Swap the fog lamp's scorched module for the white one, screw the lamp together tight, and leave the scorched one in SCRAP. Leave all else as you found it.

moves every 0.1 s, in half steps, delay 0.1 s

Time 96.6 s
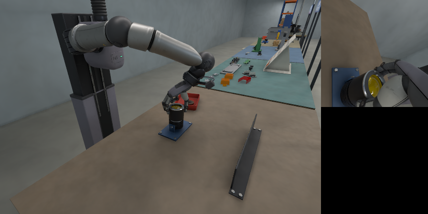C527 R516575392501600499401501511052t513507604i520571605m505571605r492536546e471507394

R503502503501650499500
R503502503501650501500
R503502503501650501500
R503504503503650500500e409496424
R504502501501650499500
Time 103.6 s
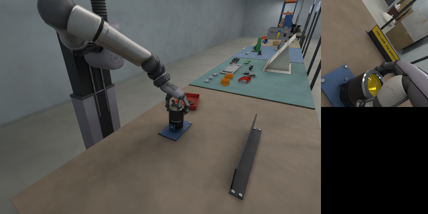C527 R516575392500600500589500455052t512507605i521571605m506571605r492534553e437491375

R500500503500590500500r500500498
R500500503500616500500r500500498
R500500503500632500500
R500500503500638500500r500500498
R500500503500640500500e587526549
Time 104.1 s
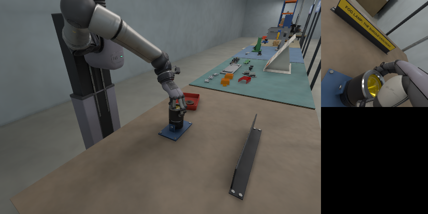C527 R516575392500600501534500406052t512506605i521570605m506571605r492534550e452491382

R500500503499640501500
R500500503499640501500t504528495i498486498r500501498
R500500503500640500500
R500500503500640500500
R500498503500642500500
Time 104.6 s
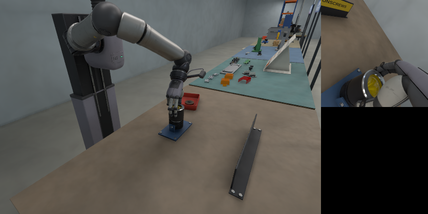C527 R516575392500600500443500418052t512506605i521570605m506571605r492535548e466498391

R500498503500642500500r500501499
R501498501500640500500
R501500501500640500500
R501500501500640500500
R500500500500640500500
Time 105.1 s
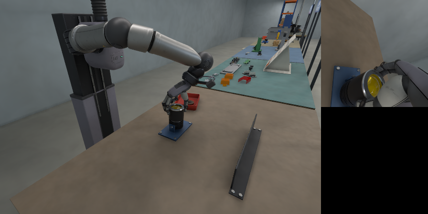C527 R516575392500600500400500501052t513507605i521571605m506571605r492536547e471508393

R500500500500640500500
R500500500500640500500
R500500500500640500500
R500498500500642500500
R499498499500642500500
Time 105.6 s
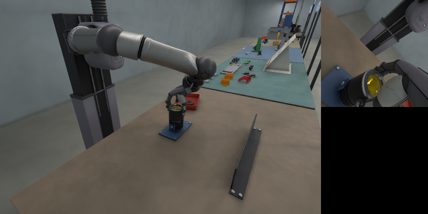C527 R516575392500600500436500577052t513507605i521571605m506571605r492536547e466511387

R497500500500642500500
R497500500500638500500
R499498501500626500500
R499498501501606499500
R499498501501570499500
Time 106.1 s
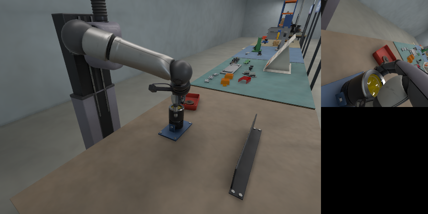C527 R516575392499600500530500596052t513507605i521571605m506571605r492536547e444506373

R499498501500538497500
hold
hold
hold
hold
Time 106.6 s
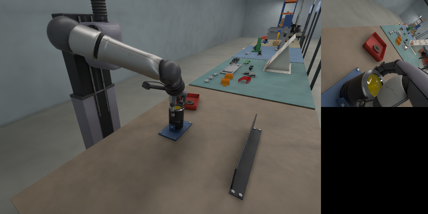C527 R516575392501600500545500589052t514507605i521571605m506571605r492536547e439505372

Rt502514499i498492500m500493499
Rt500499500i500499500m500499500
Rt500498500i500501500m500501500
Rt500497500i500502500m500502500
Rt500497500i500503500m500503500
Rt500493500i500507500m500508500r500499502
Rt500493500i500509500m500509500r500499504
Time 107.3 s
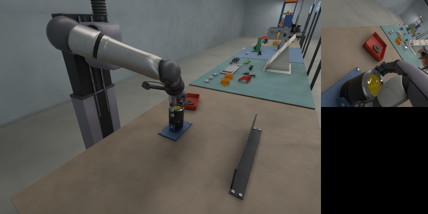C527 R516575392501600500545500589060t513503605i521575605m505575606r492536547e439505372

Rt499495500i499505500m500505500r500499504
Rt499499500r500499505
Rr500499505
R500500503500486500500
R500500503499460501500
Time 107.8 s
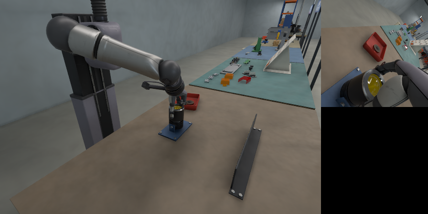C527 R516575392501600500544500590072t513497605i520582605m506582606r492534554e440505372

R500500503499426501500r500500501
R500498503499396501500
R500498503500376500500
R500498503500366500500
R500498503500362500500
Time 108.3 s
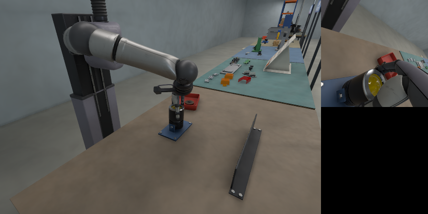C527 R516575392501600499479501598072t513497605i520582605m506582606r492534555e455509379

R499498504501360501500
R499496504501358501500
R499496504500358503500
R499496504499360501500
R500496503499360501500
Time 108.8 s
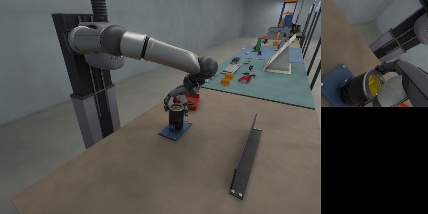C527 R516575392501600500407500538072t513497605i520582605m506582606r492534555e469510391

R499498501499360501500
R499498501500360500500
R499498501500360500500
R500496503500360500500
R500498503499360501500
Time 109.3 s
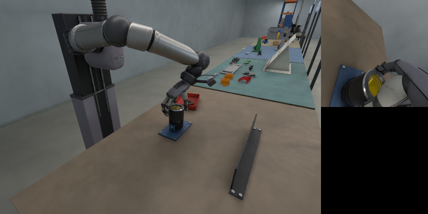C527 R516575392501600500416501446072t513497605i520582605m506582606r492534555e469502392

R500498503499360501500
R499498504499360501500
R497498503500360500500
R497498503500360500500
R497498503500360500500
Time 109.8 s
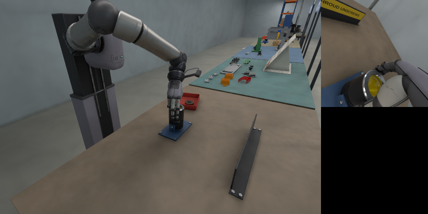C527 R516575392500600500497500400072t513497605i520582605m506582606r492534555e459493386

R499498504500360500500
R499498504500360500500e404494448
R500498506499368501500
R499496504499382499500
R500496503499412499500
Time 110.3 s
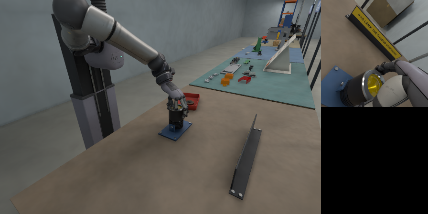C527 R516575392500600500578500438072t513497605i520582605m506582606r492534555e441491377

R500498503499446499500
hold
hold
hold
hold
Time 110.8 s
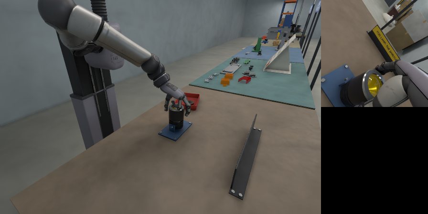C527 R516575392500600500591499458071t513498605i520581605m506582606r492534555e437491375

Rt500504500i500496500m500497500
Ri500495500m500496500
R500498503t500504500i500495500m500496500
Rt500504500i500495500m500496500
Rt500504500i500495500m500495500
Rt500504500i500495500m500495500
Rt500504500i500495500m500495500
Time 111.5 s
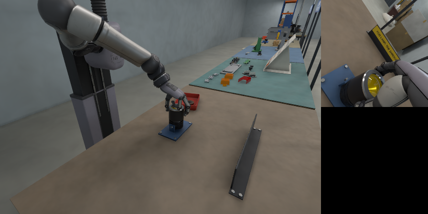C527 R516575392500600500591499457057t513504605i520573605m505574606r492534555e437491375

Rt500499500i500501500m500495500
Rt500503500i500498500m500498499
Rt500514500i499493500m500494499r500500498
Rt501525497i499488499m500490498
Rt502527496i499487499m500488498r500500497
R500498503500504500500t502527496i499486499m500487498
R500498503500528500500m500486497r500500498
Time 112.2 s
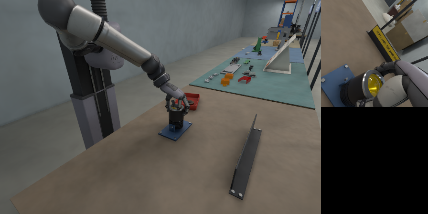C527 R516575392500600500590500457052t513507605i520572605m505572605r492534553e437491375

R500498503500556500500r500500498e531504509
R500498503500590500500r500500498
R500498503500616500500
R500498503500630500500t502527495r500500498
R500498503500638500500
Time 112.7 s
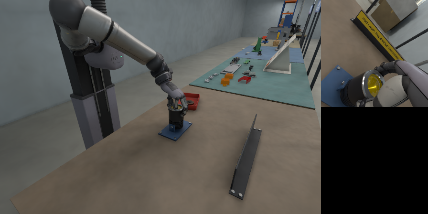C527 R516575392500600500559500419052t512507605i520571605m506571605r492534550e448491380

R500498503499640499500
R500498503500640500500r500501499
R500498503499640501500e570542543
R500498503500640500500
R500498503500642500500t504527496r500501499
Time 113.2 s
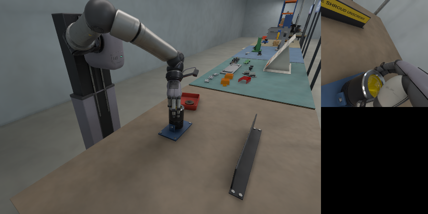C527 R516575392500600500478500403052t511506605i520571605m506571605r492535548e461495388

R500498503500642500500
R500498503500640500500
R500498503500640500500
R500498503500640500500
R500498500500640500500
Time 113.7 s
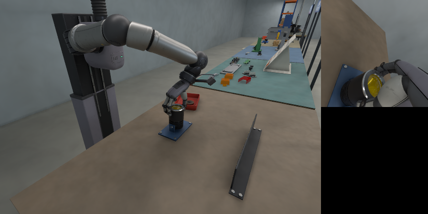C527 R516575392500600500404500472052t512507605i520571605m505571605r492536547e470507393

R500498500500640500500
R500500500500640500500
R500500500500640500500
R500498500500640500500
R500498500500642500500
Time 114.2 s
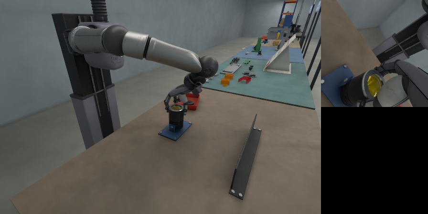C527 R516575392500600500422500563052t513507605i520571605m505571605r492536547e465512387

R500498500500642500500
R499498501500642500500
R499498501500638500500
R499498501501626499500
R499498501500606497500
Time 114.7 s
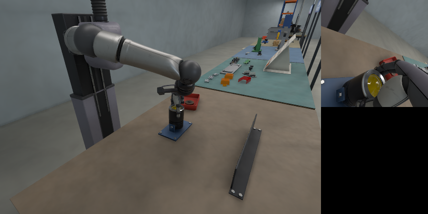C527 R516575392499600499498501600052t513507605i520571605m505571605r492536547e451509377

R499498501500570497500
R499498501500538497500t504527496m499487498
hold
hold
hold
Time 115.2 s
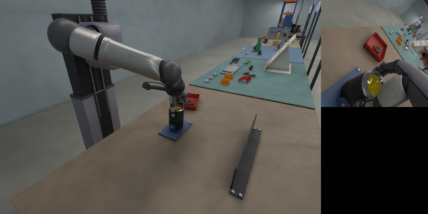C527 R516575392500600500545500589052t514507605i520571606m505571605r492536547e439506372

hold
Rt501514499i499493500m500493499
Rt500499500i500499500m500499500
Rt500498500i500501500m500501500
Rt500498500i500503500m500503500
Rt500497500i500504500m500504500
Rt500493500i500508500m500508500r500499502
Ri500506500r500499504
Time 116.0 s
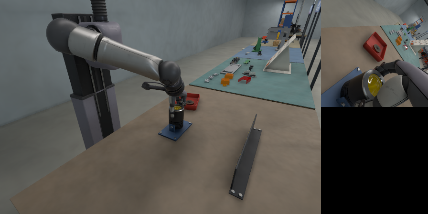C527 R516575392501600500545500589060t514503605i520576606m504575606r492536547e439506372

Rt499496500m501505500r500499505
Rr500499505
Rm501500500r500499504
R500498503499486501500
R500498503499460501500
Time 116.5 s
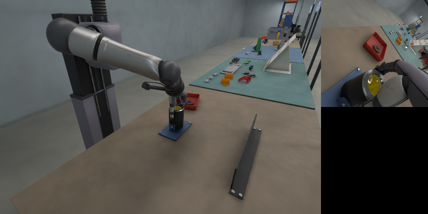C527 R516575392501600500545500589071t513497605i520581606m505582606r492534554e439506372

R500500503499426501500r500500501
R500500503500396500500
R500500503500376500500
R500498503500366500500
R500496503500360500500
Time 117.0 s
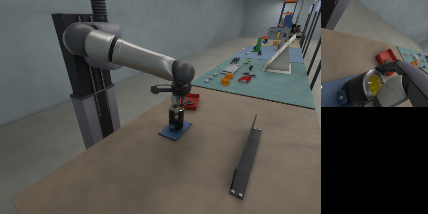C527 R516576392501600499488501599071t513497605i520581606m506581606r492534555e454510379

R499496504501360501500
R499496504500360503500
R499496504499360501500
R500498503499360501500
R500496503499360501500
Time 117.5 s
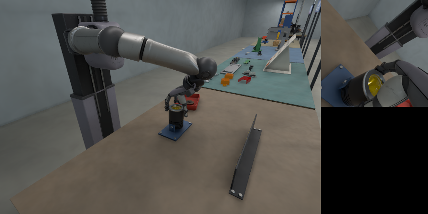C527 R516576392501600500412501547071t513497605i520581606m506581606r492534555e469511391

R500496503499360501500
R499496501499358501500
R499498501500358500500
R499498501500360500500
R500498503501360501500
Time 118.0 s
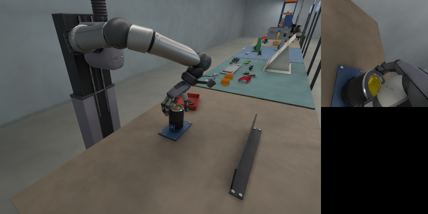C527 R516576392501600500411501454071t513497605i520581606m506581606r492534555e469503392

R500498503499360501500
R499498504499360501500
R497498503499360501500
R497498503500360500500
R499498504500360500500
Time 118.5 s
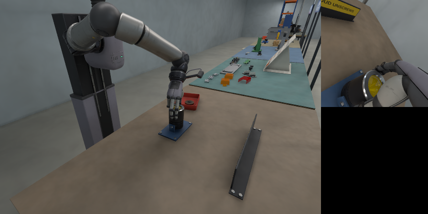C527 R516576392500600500488500401071t513497605i520581606m506581606r492534555e459494385

R499498504500360500500
R499498504499360501500e404494448
R499498504499368501500
R499498504499382499500
R499498504499412499500
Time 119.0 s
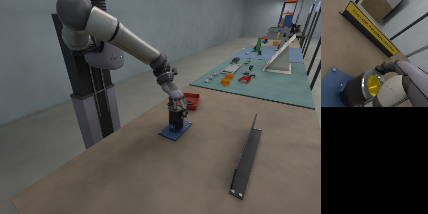C527 R516576392500600500573500432071t513497605i520581606m506581606r492534555e441492376

R500498503499446499500
hold
hold
hold
hold
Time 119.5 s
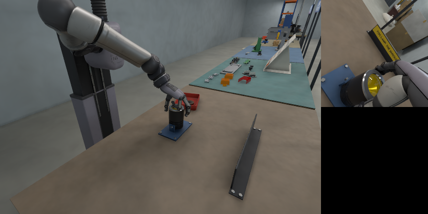C527 R516576392500600499591499458071t513497605i520581606m506581606r492534555e437492375

Rt500503500i500497500m500496500
R500498503t500504500i500496500
Rm500496500
Rt500503500i500496500m500495500
Rt500503500i500496500m500495500
Rt500503500m500495500
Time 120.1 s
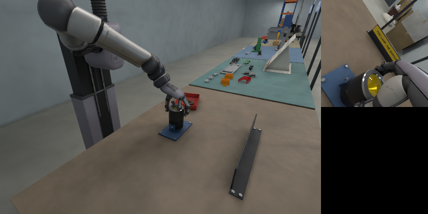C527 R516575392500600500591500458061t513502605i520576606m506575606r492534555e437492375

Rt500503500i500496500m500495500
Rt500503500i500496500m500500499
Rt500498500i500496500
Rt500504500i500499500m500496499
Rt500517499i499493500m500490499r500500498
Rt501528496i499487499m499485498
R500498503500504500500t502530495i499485498m499485497r500500497
R500498503500528500500t502531494i499484498m500483496
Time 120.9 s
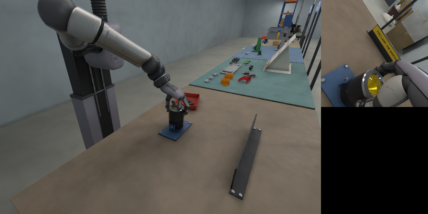C527 R516575392500600500590500457052t513507605i520571606m505571605r492534553e437492375

R500498503500556500500i498484498r500500498
R499498501500590500500r500500498
R500498503500616500500r500500498e577502533
R500498503500632500500
R500498503500638500500r500500498
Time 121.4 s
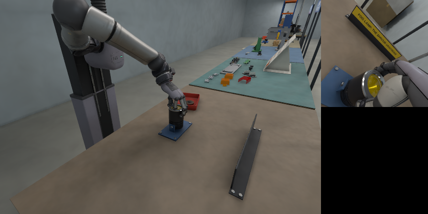C527 R516576392500600500552500414052t513506605i520571605m505571605r492534550e448492379

R500498503499640499500
R500498503499640499500
R500498503500640500500m500484497r500501499
R500498503500640500500
R500498503500642500500
